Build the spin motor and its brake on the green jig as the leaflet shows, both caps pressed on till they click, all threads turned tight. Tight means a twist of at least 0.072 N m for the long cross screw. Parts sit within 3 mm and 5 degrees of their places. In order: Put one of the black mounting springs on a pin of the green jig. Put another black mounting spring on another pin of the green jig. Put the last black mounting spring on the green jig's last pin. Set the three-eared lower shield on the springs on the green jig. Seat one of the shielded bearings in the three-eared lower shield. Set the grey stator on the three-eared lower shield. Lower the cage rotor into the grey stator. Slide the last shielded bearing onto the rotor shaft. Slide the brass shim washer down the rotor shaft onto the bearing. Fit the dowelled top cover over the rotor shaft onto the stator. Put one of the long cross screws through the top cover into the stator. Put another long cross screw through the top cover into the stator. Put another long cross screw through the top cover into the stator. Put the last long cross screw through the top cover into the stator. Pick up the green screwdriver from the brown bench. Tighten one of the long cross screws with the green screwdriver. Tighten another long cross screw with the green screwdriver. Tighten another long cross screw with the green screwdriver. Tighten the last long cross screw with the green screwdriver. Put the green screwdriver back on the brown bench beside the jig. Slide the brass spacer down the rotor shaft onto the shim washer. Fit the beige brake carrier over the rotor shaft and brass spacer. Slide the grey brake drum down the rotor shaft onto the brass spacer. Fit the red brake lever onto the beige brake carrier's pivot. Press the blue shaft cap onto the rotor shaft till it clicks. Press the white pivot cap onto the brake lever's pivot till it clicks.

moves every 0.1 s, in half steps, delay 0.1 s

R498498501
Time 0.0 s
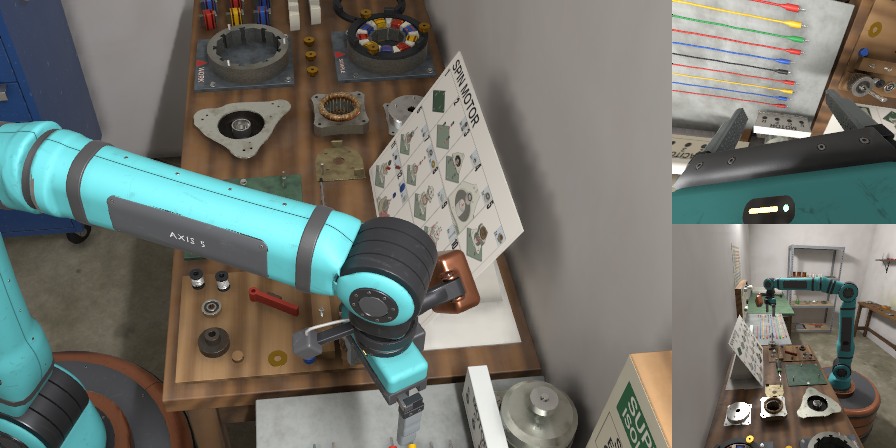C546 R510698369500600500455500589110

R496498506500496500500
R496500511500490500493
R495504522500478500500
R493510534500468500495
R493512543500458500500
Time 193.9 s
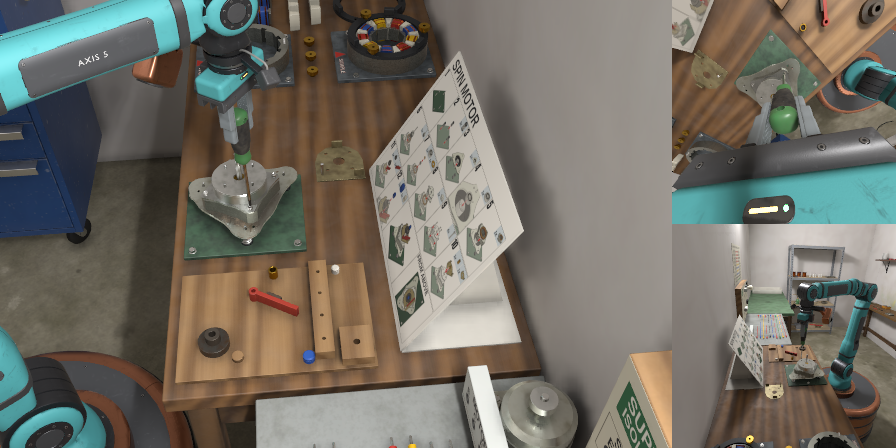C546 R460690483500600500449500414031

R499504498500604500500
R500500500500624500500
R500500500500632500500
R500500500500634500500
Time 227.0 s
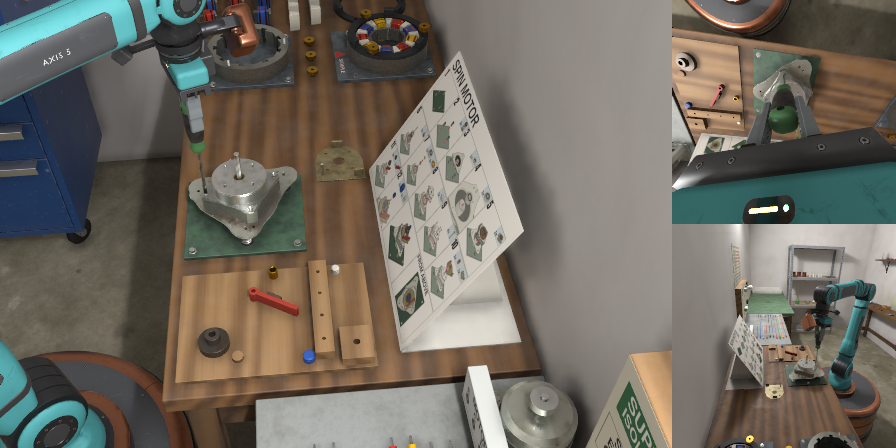C546 R440691492499600500467500594031

R498500496499636498500
R498500496499636498500
R497500497499636498500
R497500497499632498500
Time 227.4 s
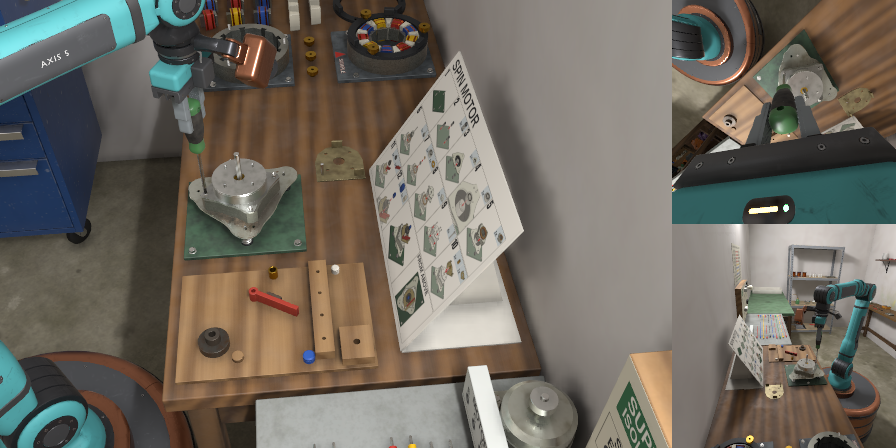C546 R440691491500600500545500589031

R497500499499606498500
R497500499500578500500
R499500498500556500500
R497500499500548500500
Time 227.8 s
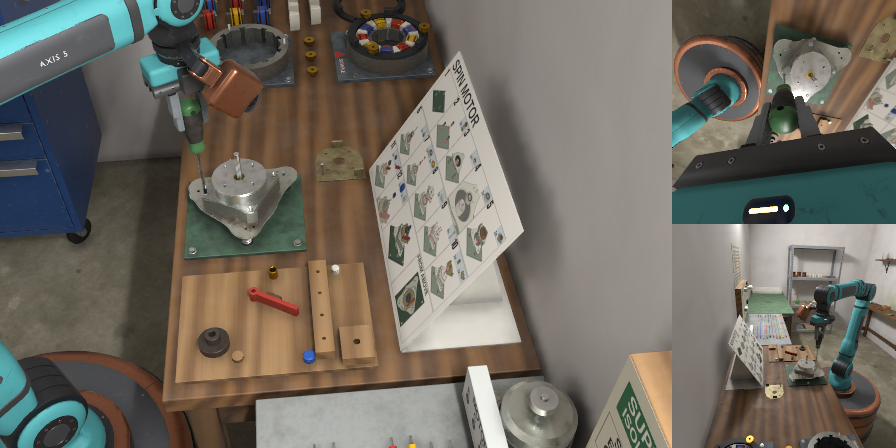C546 R440691491500600500588500547031

R497500499499544498500
R497500499499550498500
R497500499500574500500
R497500499500604500500
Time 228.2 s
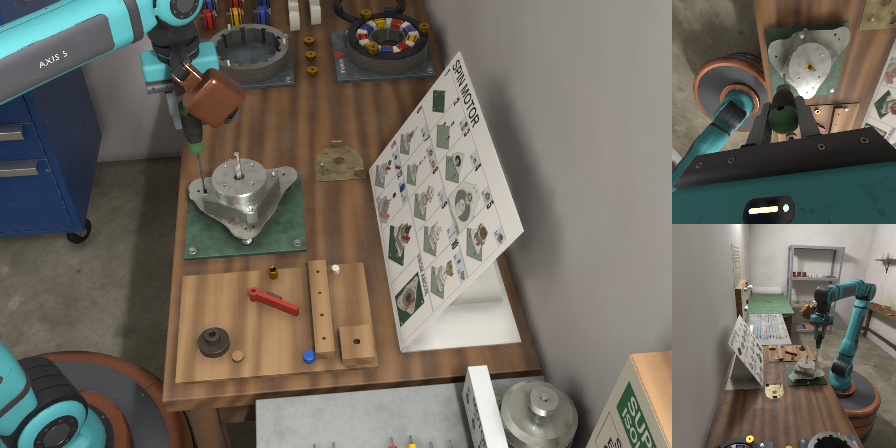C546 R440691491500600500598500520031

R497500499500624500500
R496500500500626500500
R497500499500590500500
R497500499500548500500
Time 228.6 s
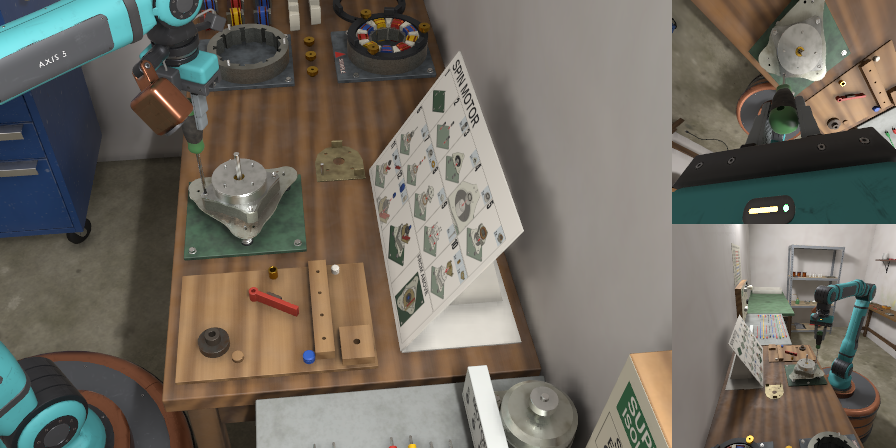C546 R439691491500600500588500452031

hold
hold
hold
hold
R497490499500484500500
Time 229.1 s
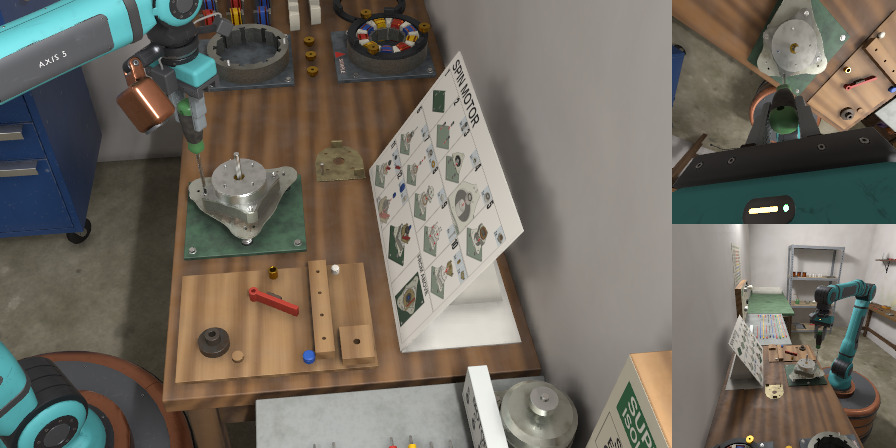C546 R439691491500600500581500441031

R499482498500462500500
R499482498499426498500
R501488497499396498500
R499496498499376498500
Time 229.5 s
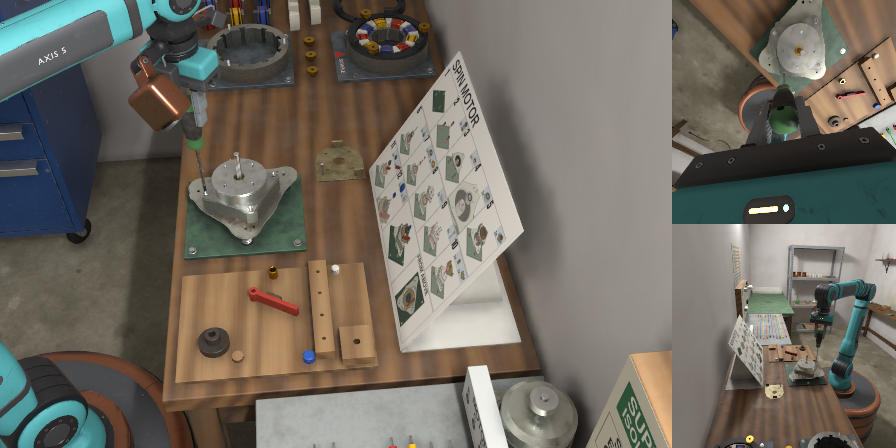C546 R440689491500600500594500465031

R499498498500368500500
R499498498500364500500
R502498499500364500500
R502498499501364497500
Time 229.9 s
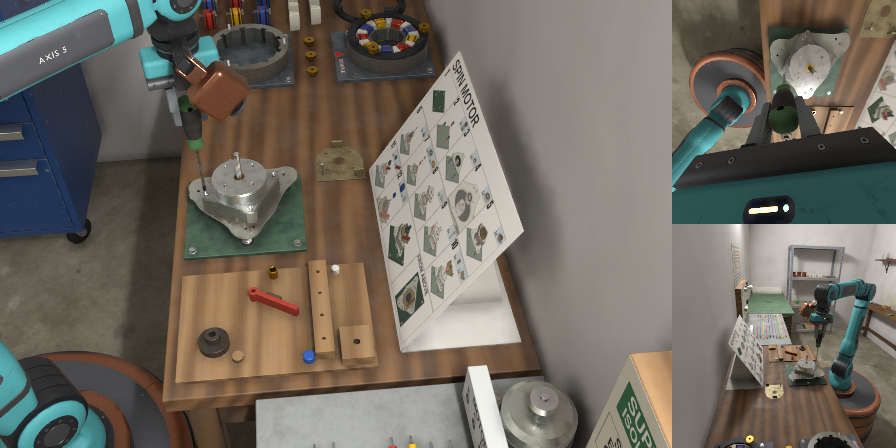C546 R440689491500600500591500541031

R502498499502364499500
R500498500502364499500
R500498500500364500500
R498498501500364500500
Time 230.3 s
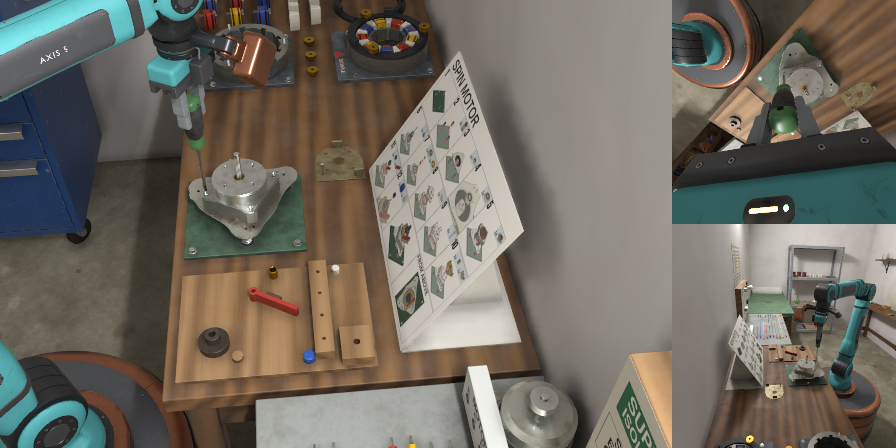C546 R440689491500600500533500594031

R498498501500364500500
R498498501500364500500
R498498501502364499500
R498498501500364500500
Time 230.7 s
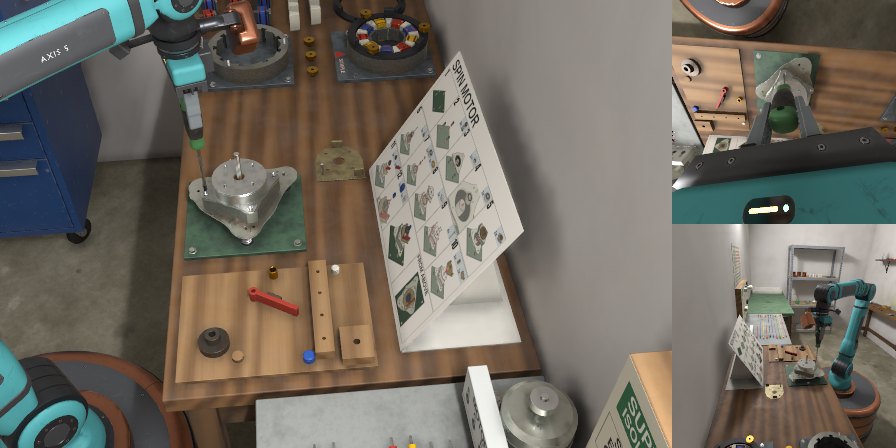C546 R440689492500600499454501589031

R498498501500364500500
R498498501500364500500
R496498502500364500500
R496498500500364500500
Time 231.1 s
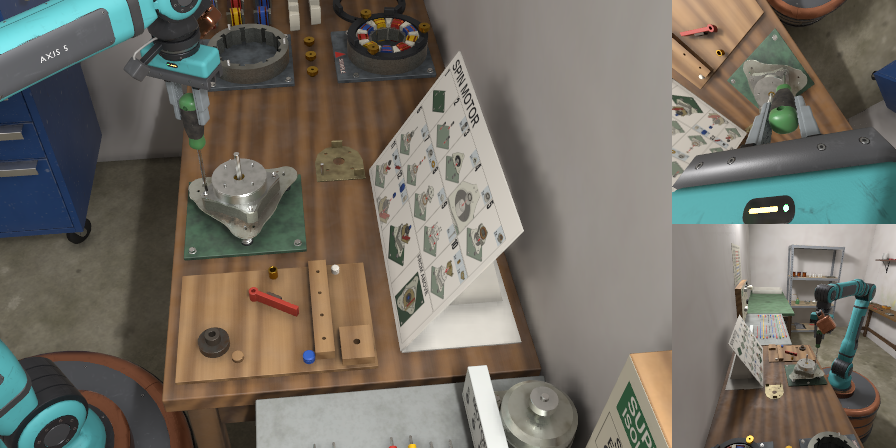C546 R440689492501600500404501528031

R496498500498364501500
R497498497498364501500
R497498497498364501500
R497498497498364501500
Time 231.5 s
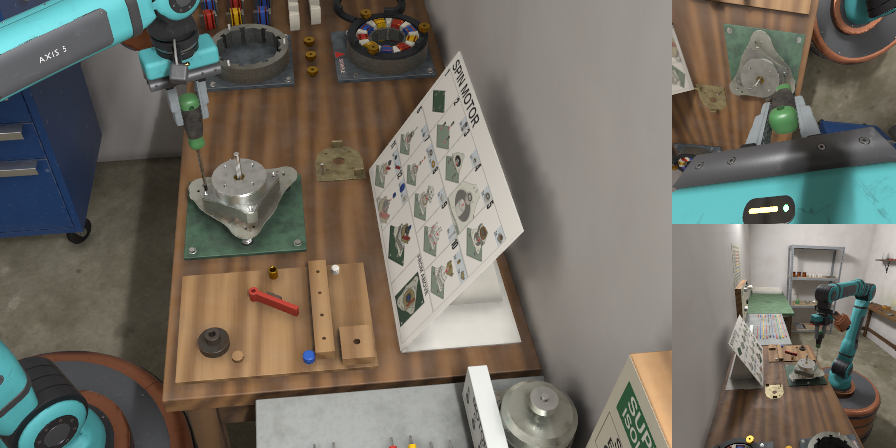C546 R440689492501600500413501450031

R497498497498372501500
R497498499500410500500
R497498499500452500500
hold
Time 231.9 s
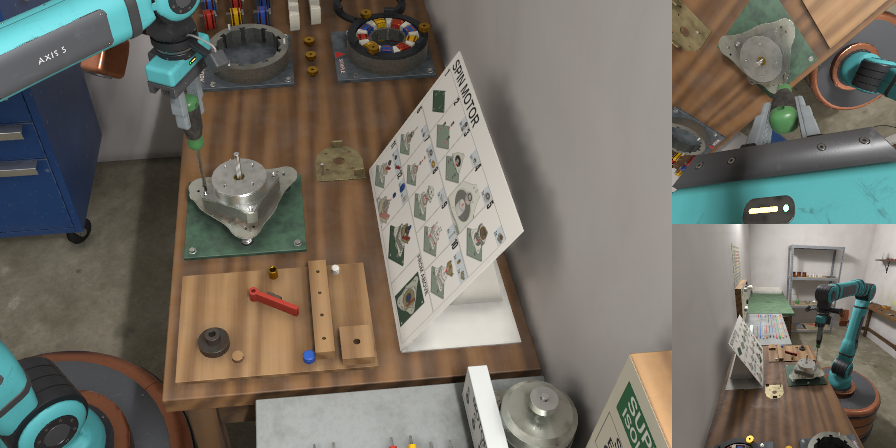C546 R440690492501600500463501407031

hold
hold
hold
R497504499500516500500
R497510499500536500500
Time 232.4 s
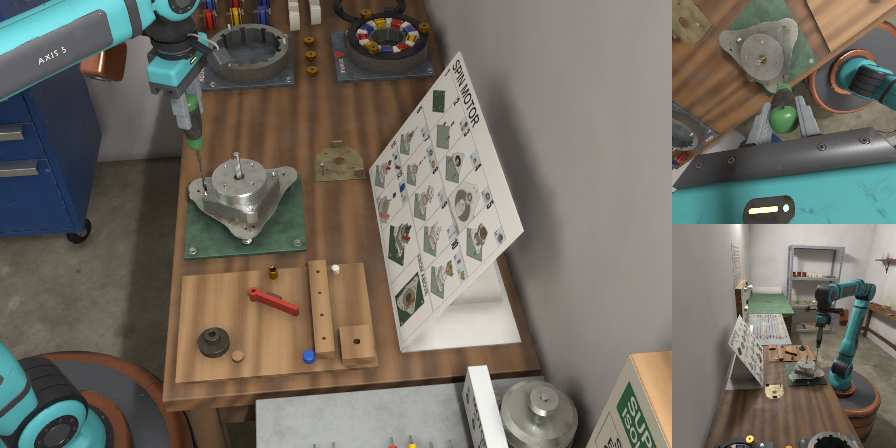C546 R439690492501600500466500406031

R498510501500572500500
R500506500500602500500
R500500500501624502500
R502500499503632501500
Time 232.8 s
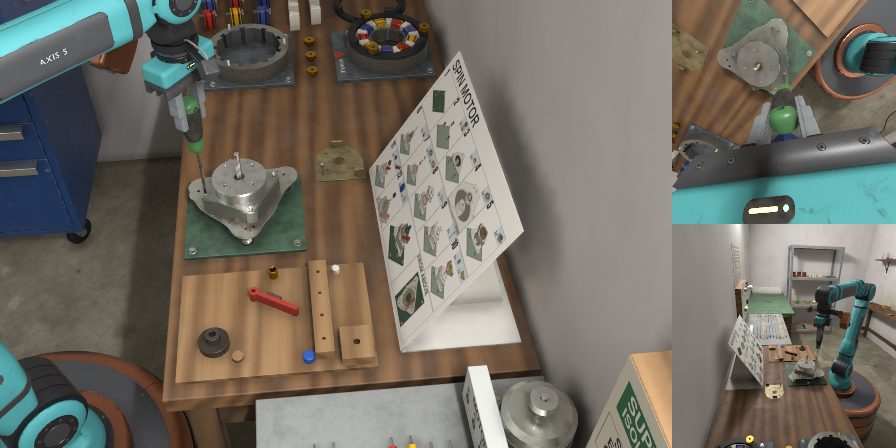C546 R439691492501600500436500423031

R499500498502636499500
R499500498502636499500
R499500498502636499500
R501500497502636499500
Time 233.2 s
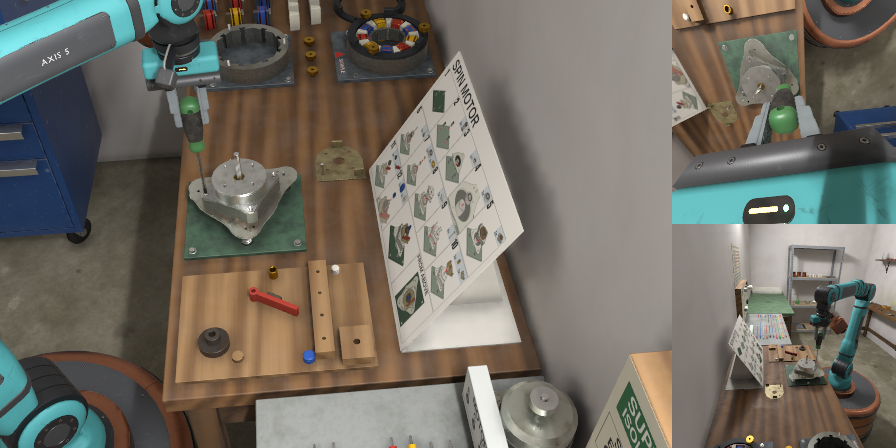C546 R440691492500600500400500492031

R499500498502636499500
R499500498502636499500
R499500498500636500500
R498500496500636500500
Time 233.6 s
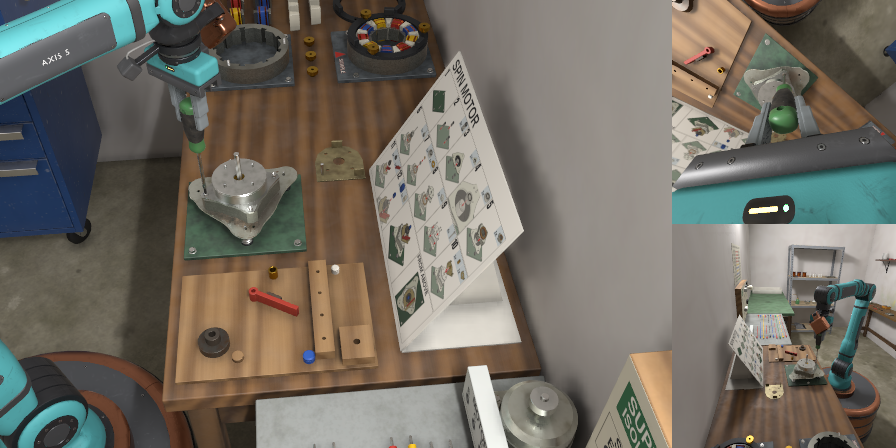C546 R440691492500600500425500567031

R498500496500636500500
R497500497500636500500
R497500497500636500500
R497500497500636500500
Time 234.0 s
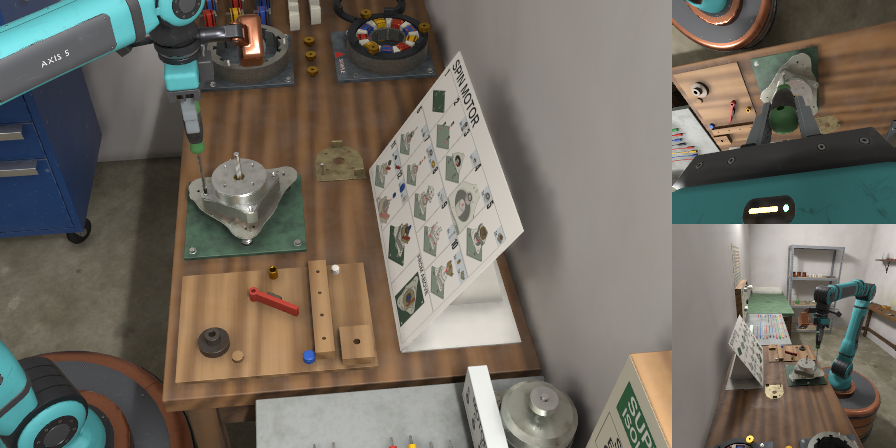C546 R440691491500600500497500600031

R497500497500636500500
R497500497500636500500
R496500500500636500500
R496500500500636500500
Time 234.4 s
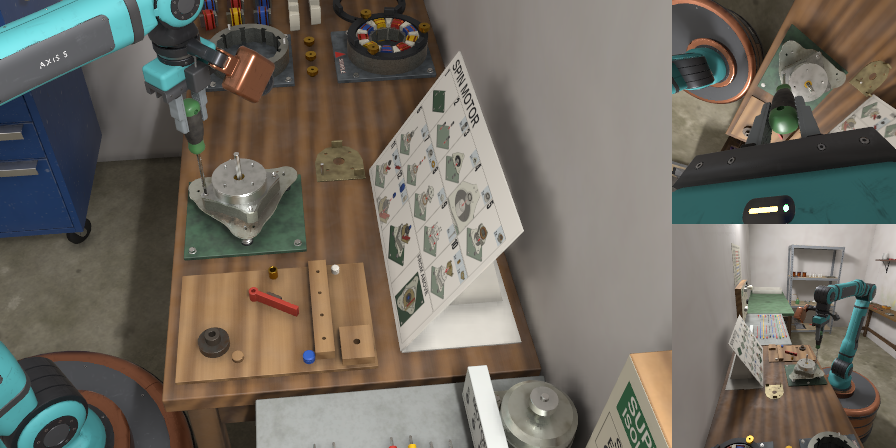C546 R440691491500600501570500571031

R496500500500636500500
R496500500500636500500
R496500500500636500500
R498500501500628500500
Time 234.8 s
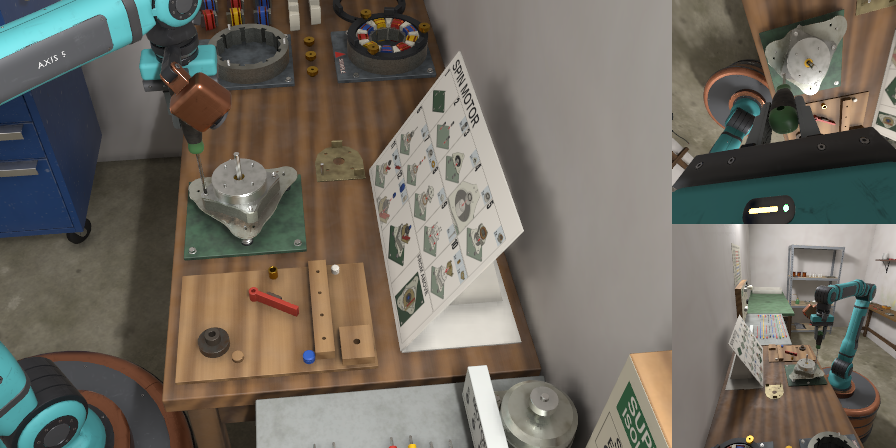C546 R439691491500600500600500499031

R498500501501592502500
hold
R497500499500516500500
hold
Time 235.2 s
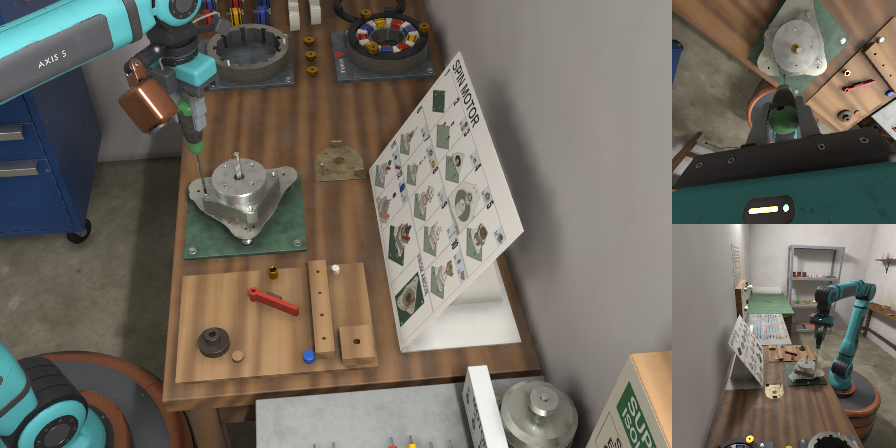C546 R439691492500600500582500443031

hold
hold
R499492498500484500500
R499484498500464500500
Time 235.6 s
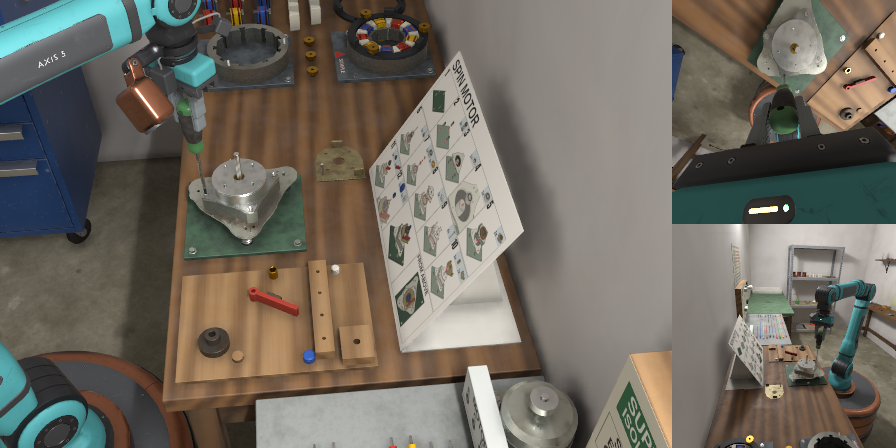C546 R439691492501600500581500442031

R499482498500428500500
R499488498500396500500
R499494498500374500500
R501498497499366498500
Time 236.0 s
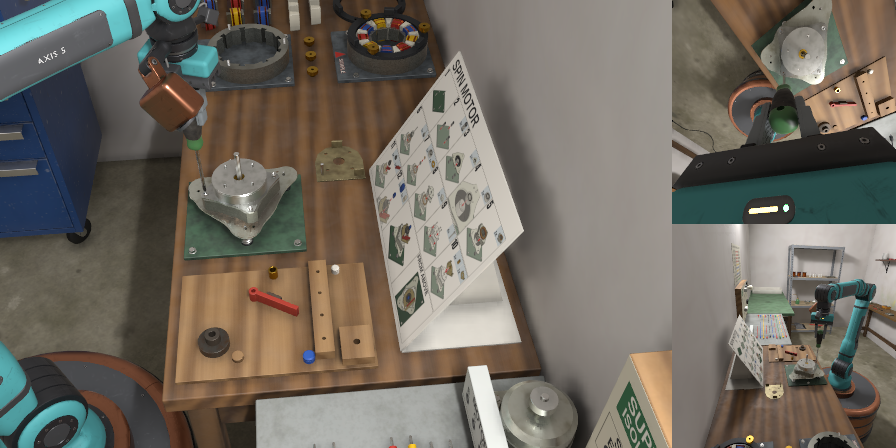C546 R439689491500600500599500483031

R501498497499366498500
R501498497499364498500
R500498500500364500500
R500498500500364500500
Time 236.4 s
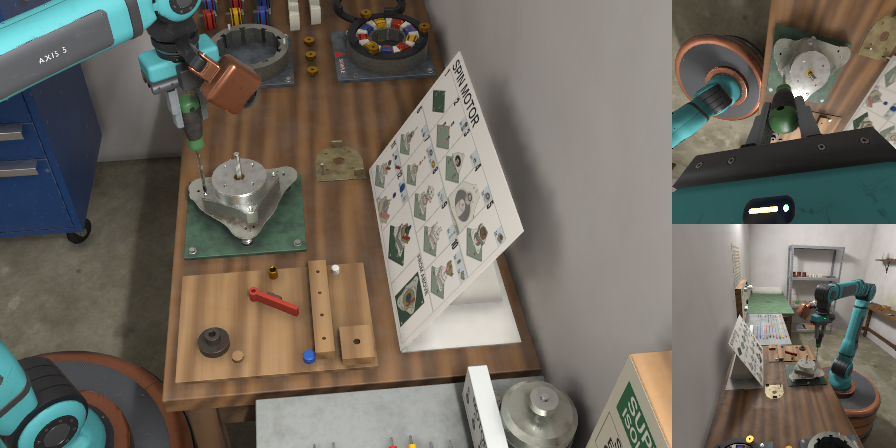C546 R440689491500600500581500559031

R500498500502364499500
R500498500502364499500
R500498500502364499500
R500498500500364500500
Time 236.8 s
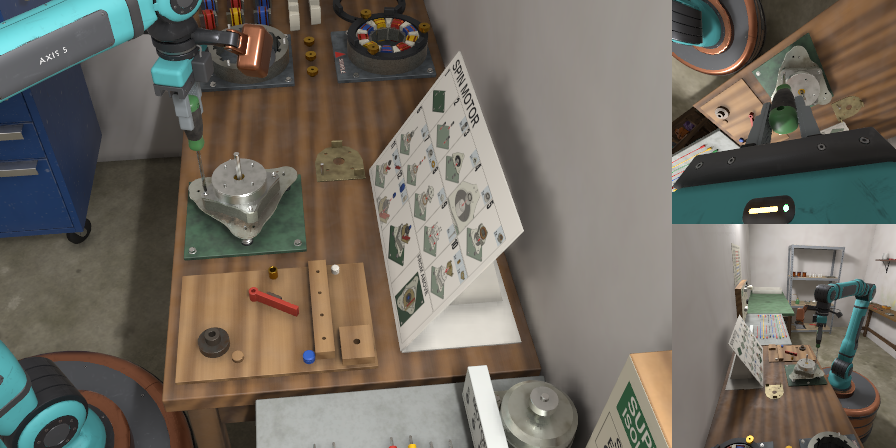C546 R440689491500600500513500599031

R498498501500364500500
R498498501500364500500
R498498501500364500500
R498498501500364500500
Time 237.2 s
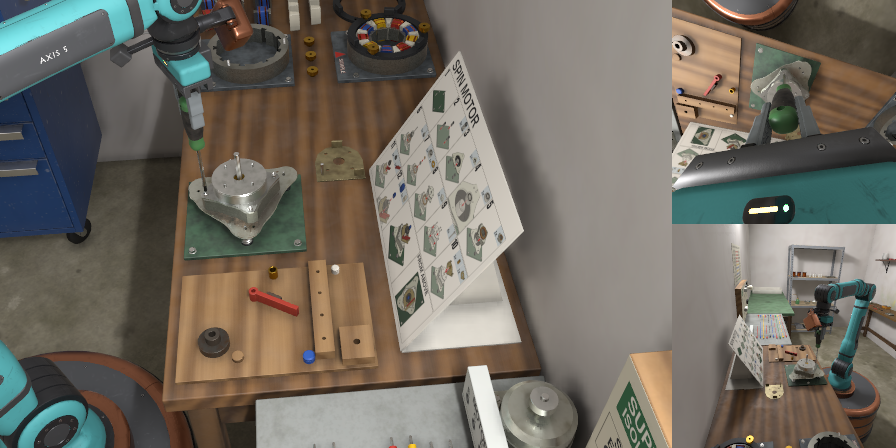C546 R440690492501600500437501578031

R496498502500364500500
R496498502500364500500
R496498500498364501500
R497498499498364501500
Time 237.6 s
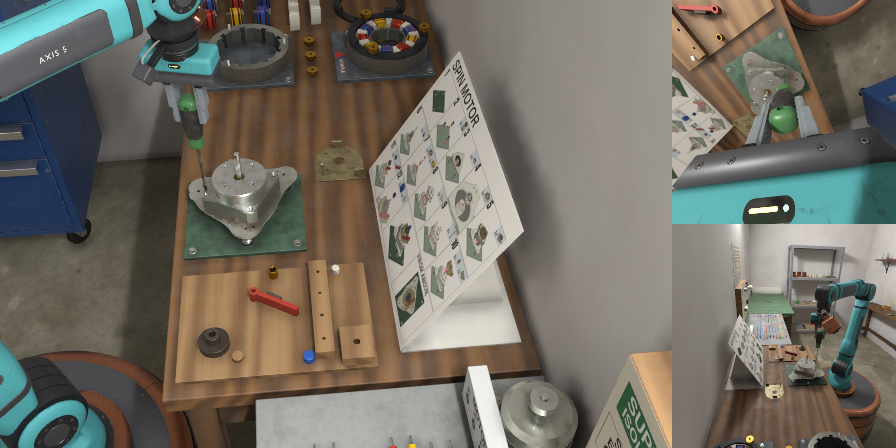C546 R440690492501600500400501509031

R497498499498364501500
R496498500498364501500
R495498498498364501500
R495498498498372501500
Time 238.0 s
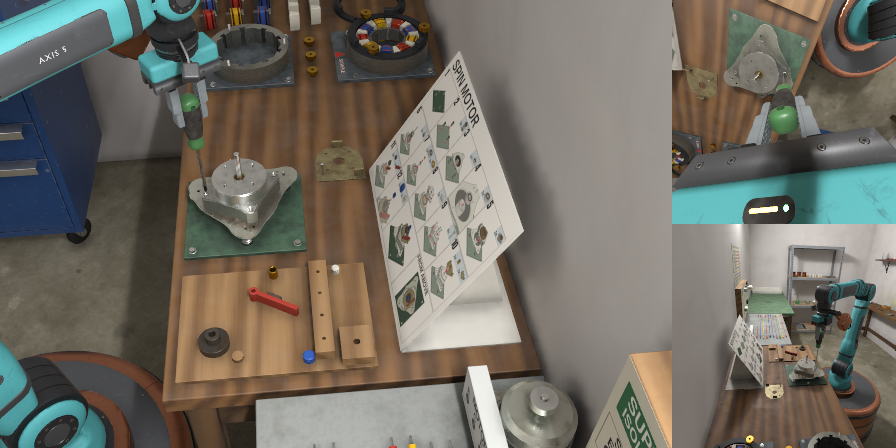C546 R439690492501600500425501434031

R497498497500410500500
R499498498500452500500
hold
hold
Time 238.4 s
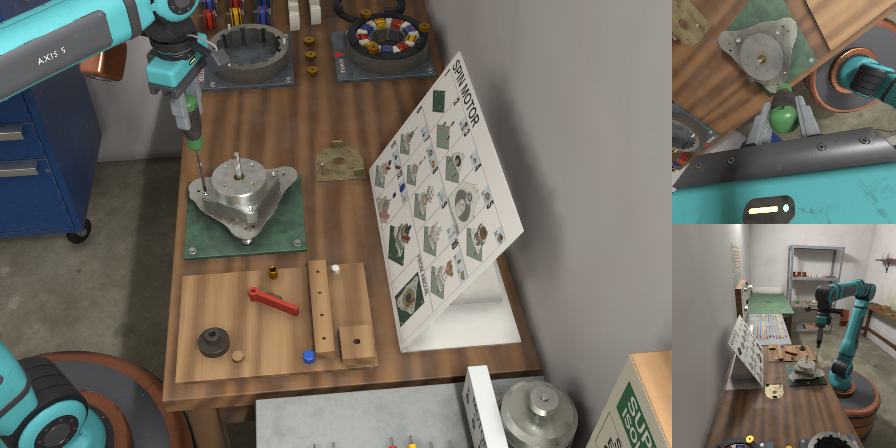C546 R439690492501600500466500406031

hold
R497498499
R497502499500508500500
R497508499500524500500
R497510499500552500500
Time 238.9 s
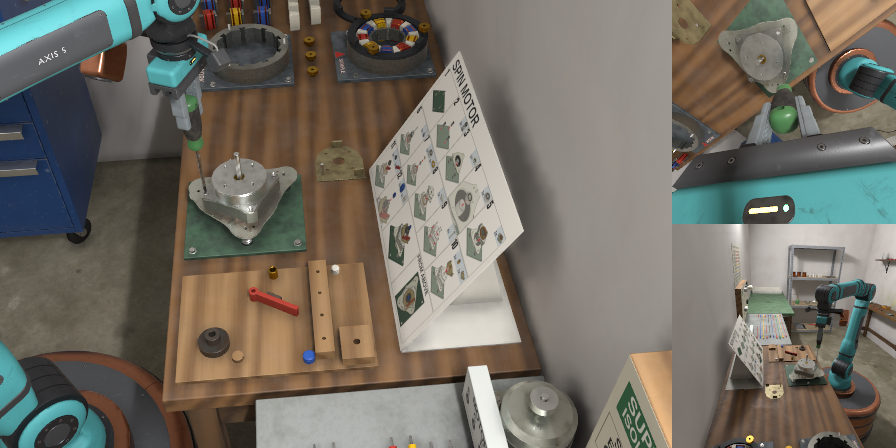C546 R439690492501600500464500407031

R500506500500588500500
R500502500501616502500
R502500499503630501500
R501500497502634499500
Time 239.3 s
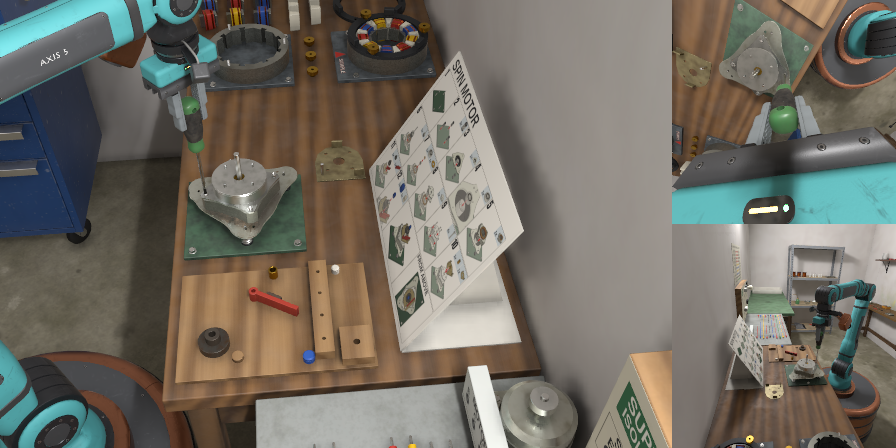C546 R440691492500600499422500437031

R499500498502636499500
R499500498502636499500
R499500498502636499500
R499500498502636499500
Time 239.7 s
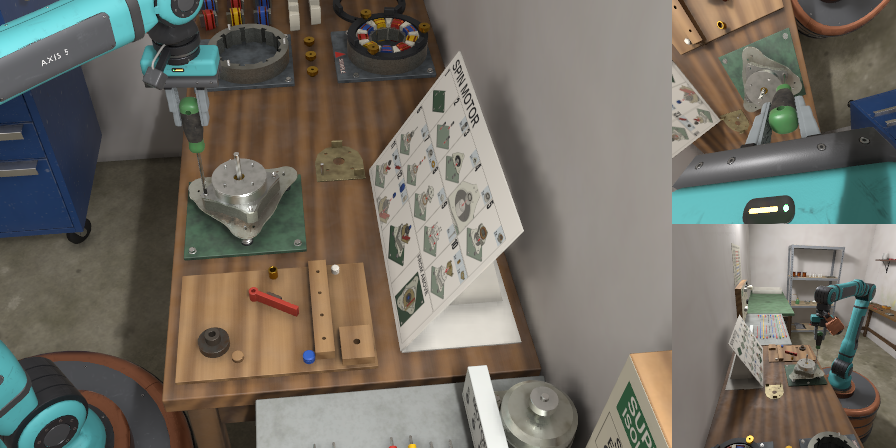C546 R440691492500600500401500512031

R499500498500636500500
R498500496500638500500
R497498499500500500500
hold
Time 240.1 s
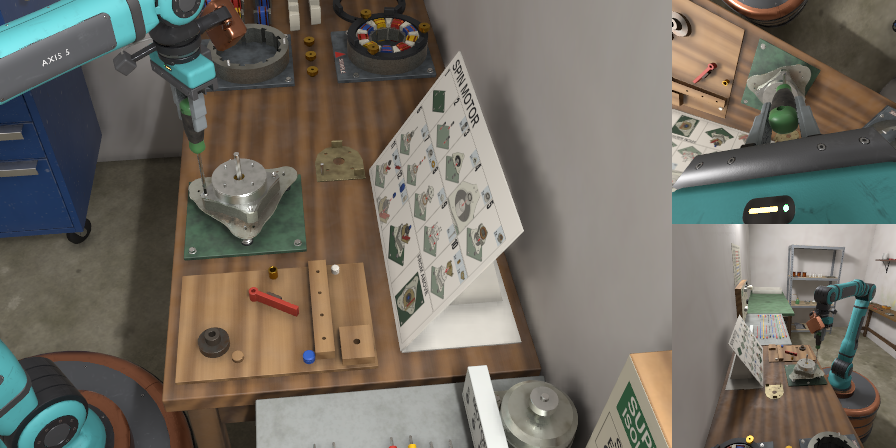C546 R440691492500600500438500579031

hold
hold
hold
R499496498
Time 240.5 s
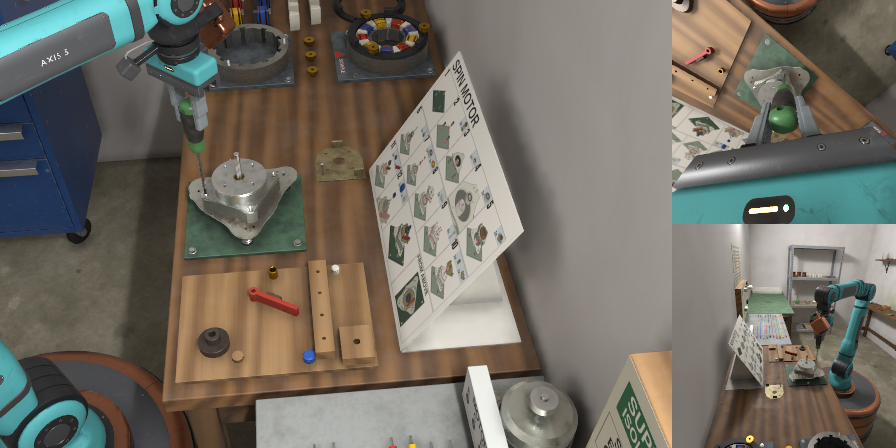C546 R440691492500600500419501559031

R499492498500506500500
R499486498500512500500
R497476499500512500500
R497470499500500500500
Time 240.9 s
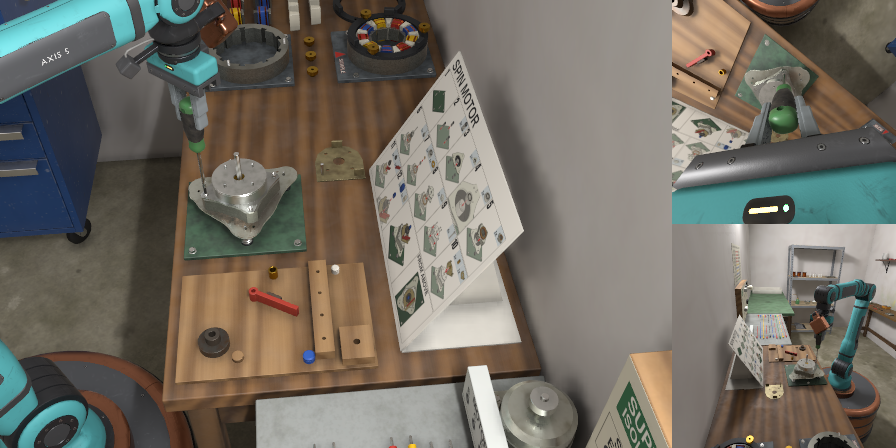C546 R440690492500600500421500562031

R498478501500460500500
R498488501500416500500
R498494501500384500500
R497496499500372500500
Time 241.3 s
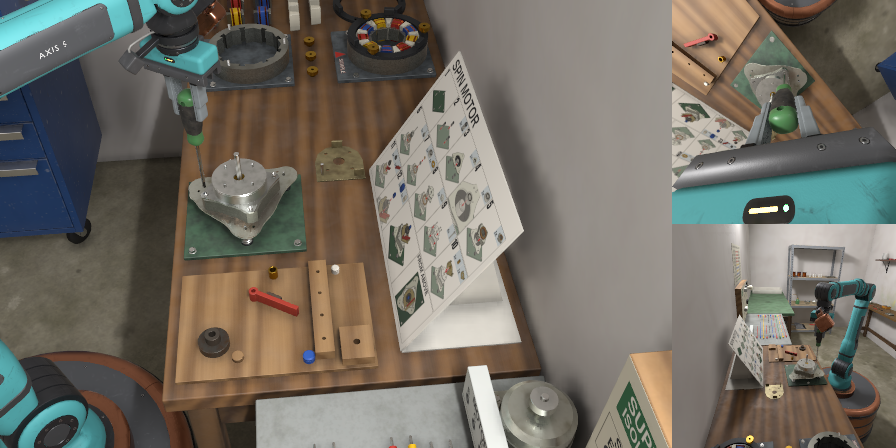C546 R440687492500600500407501538031

R497498499500368500500
R497498499498368501500
R497498499498368501500
R497498499499368503500
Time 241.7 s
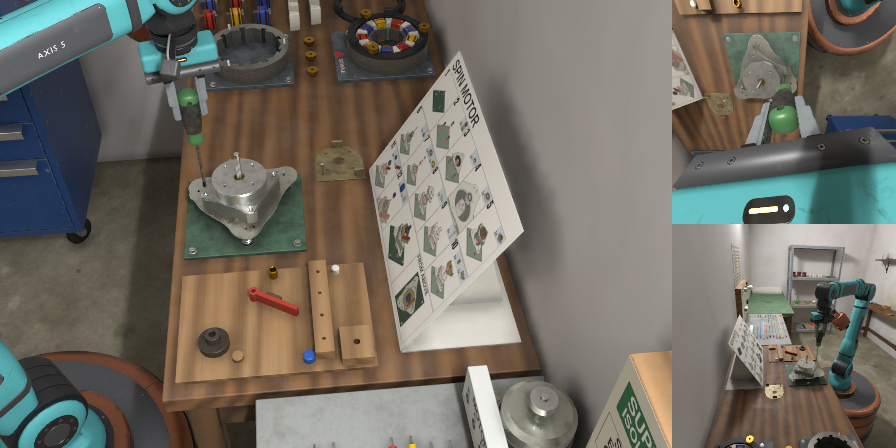C546 R440687492501600500408501462031

R497498497499368503500
R497498497500368500500
R497498497500368500500
R497496497500374500500
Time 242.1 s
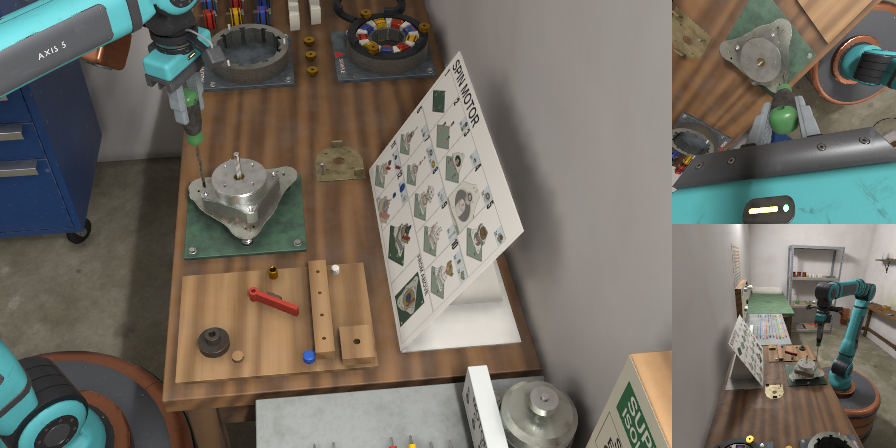C546 R440687492500600500462500408031

R497498499498410501500
hold
hold
hold
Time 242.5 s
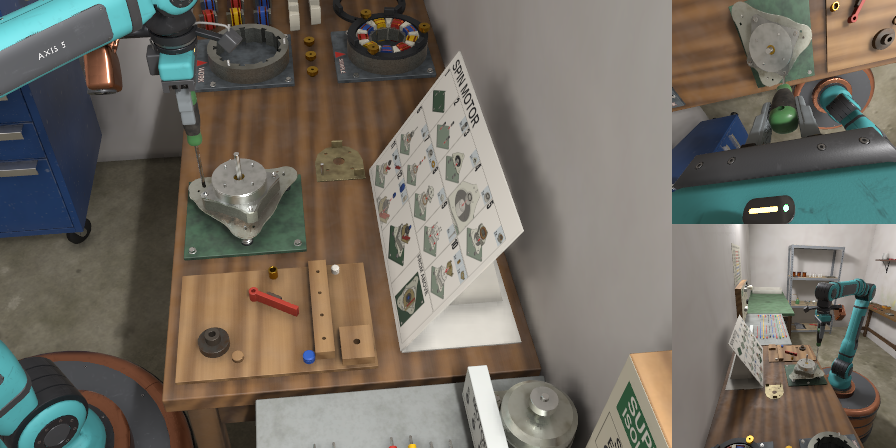C546 R439687492500600500509500400031

hold
R494494511502484499500
R492494526502468499500
R494492555502456499500
R503492580500454500500
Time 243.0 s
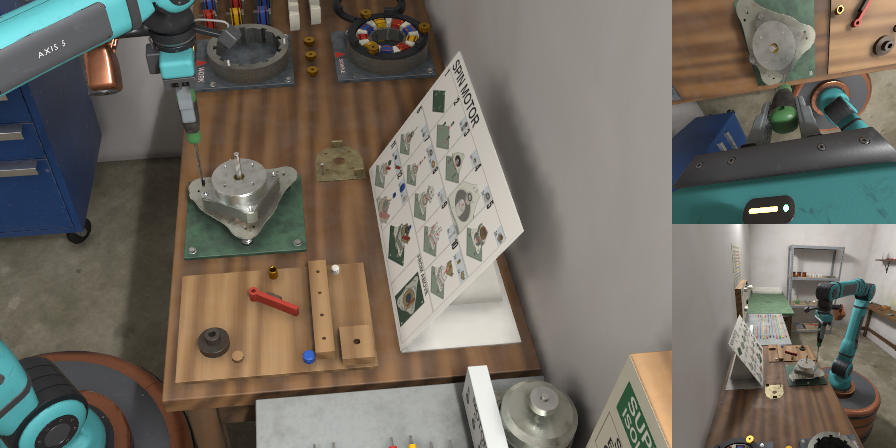C546 R439687494500600500517500402031

R528494588500454500500
R551498580500454500500
R556502556502458499500
R546502534502464499500
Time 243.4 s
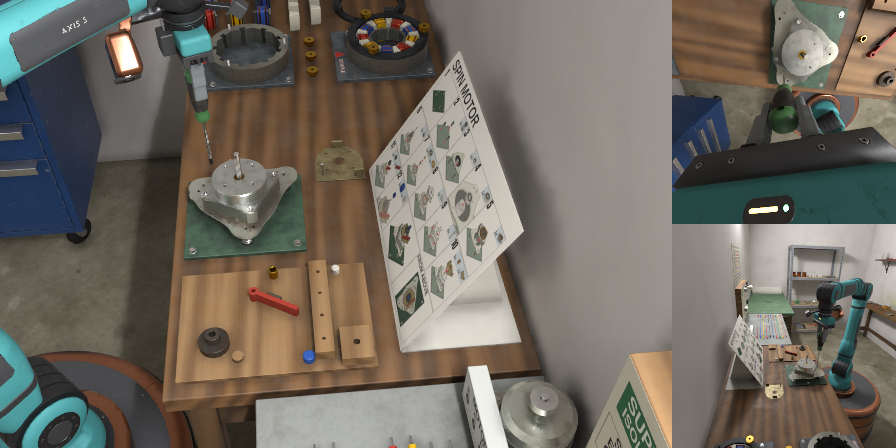C546 R442686507500600500544500410031

R526504515502476499500
R512504503
hold
R500502500
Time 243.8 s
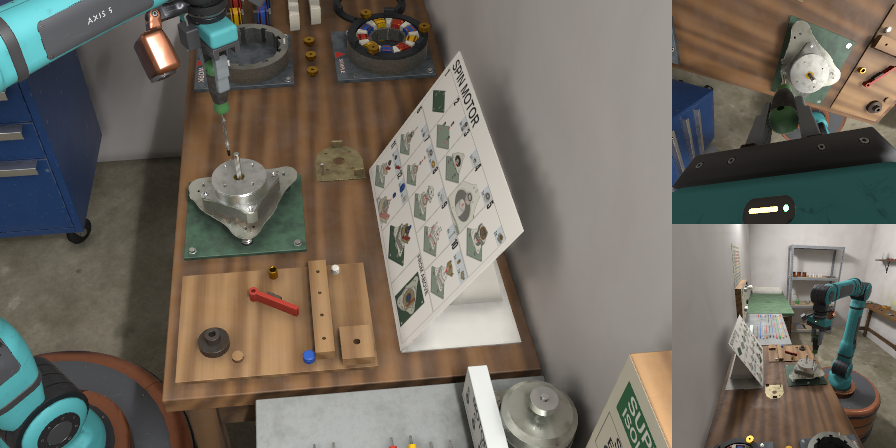C546 R449687512500600501558501419031

hold
R497498499
hold
hold
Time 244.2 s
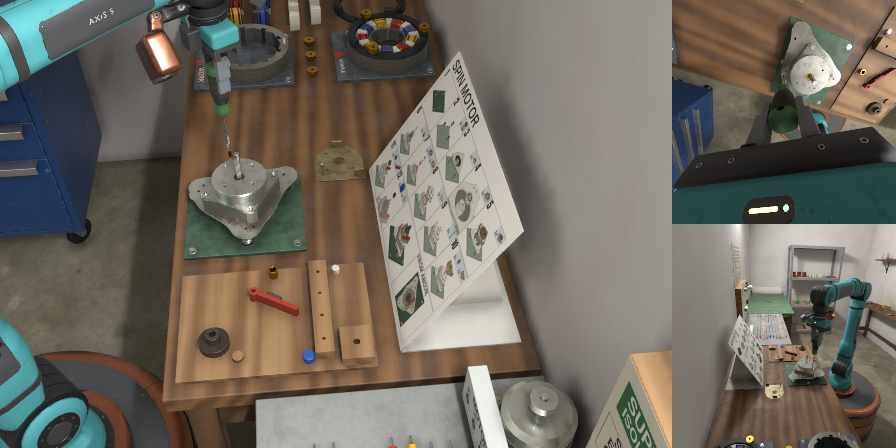C546 R449688512500600501558500419031

hold
R499502498
R501506497
R501508497500504500500
R499508498500510500500
R499508498499522498500
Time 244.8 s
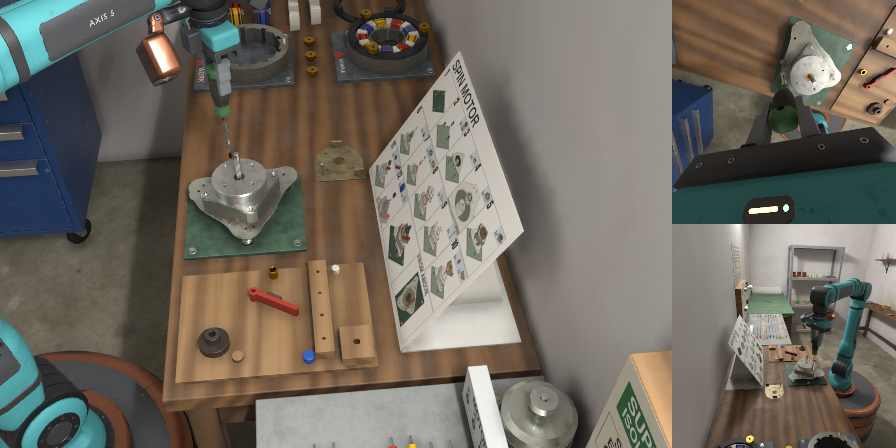C546 R449689512500600501558500418031

R497508499500538500500
R499504498500572500500
R500502500502604499500
R500502500502626499500
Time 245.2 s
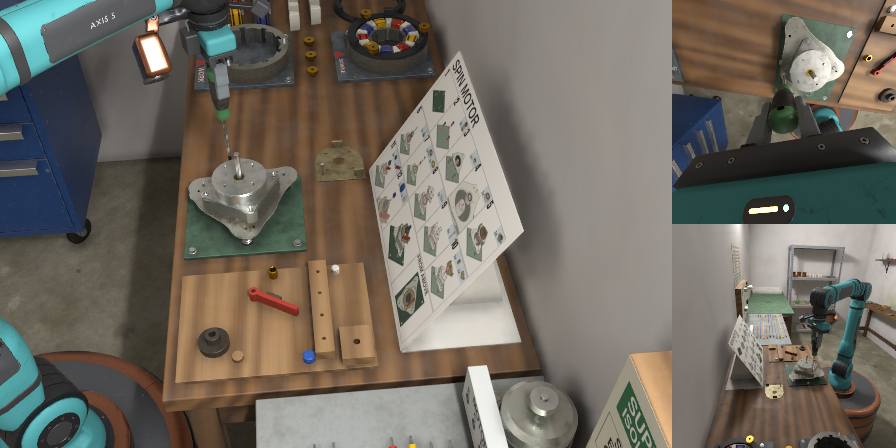C546 R449690512500600500539500408031

R500502500500636500500
R502502499500638500500
R502500499502638499500
R501500497502638499500
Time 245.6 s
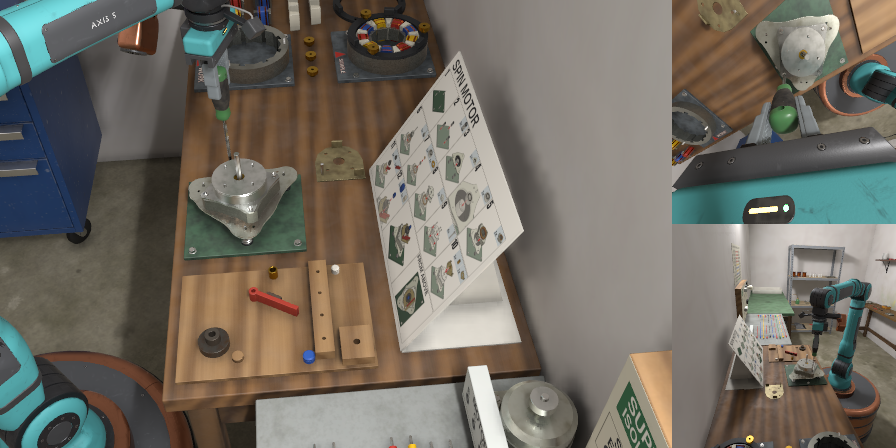C546 R449690512500600500464500407031

R501500497501638497500
R501500497501638497500
R501500497501636497500
R501500497501636497500
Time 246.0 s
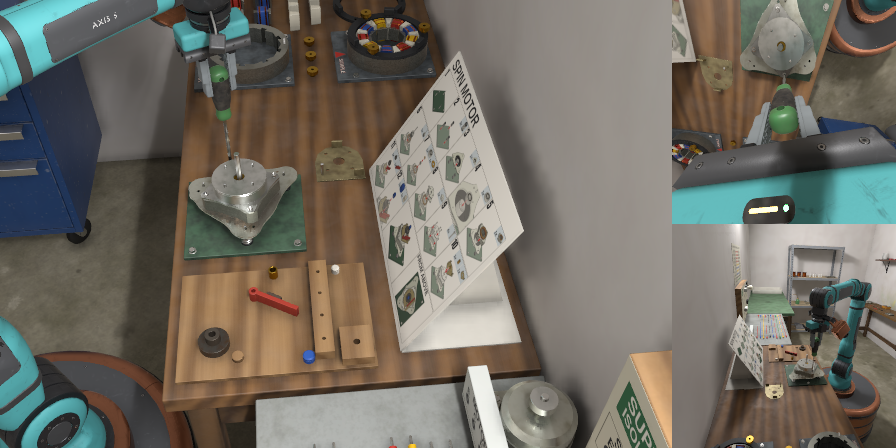C546 R449691512500600500407500463031

R501500497501638497500
R499500498501638497500
R498500496501638497500
R498500496501638497500
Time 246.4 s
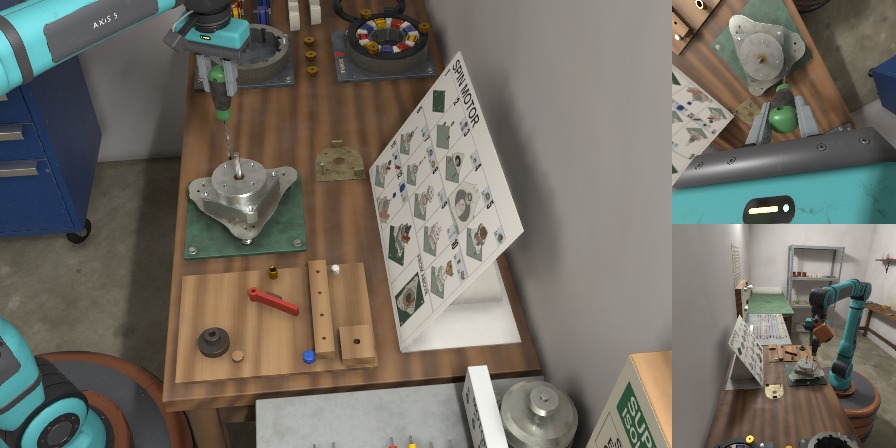C546 R449691512500600500409500542031

R498500496502638499500
R499500498502638499500
R499500498500638500500
R499500498499638498500
